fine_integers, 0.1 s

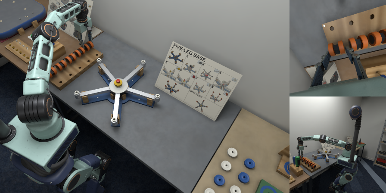R 678 261 90, 1 4 -100, -98 20 0, 61. Base. Camera -228 -565 1091, 55 23 -80, 43 -90 4
67837,26085,8950,-19667,24030,427,6066,0,0,0

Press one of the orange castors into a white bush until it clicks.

67860,26073,9000,-19662,24021,413,6064,3,5,0
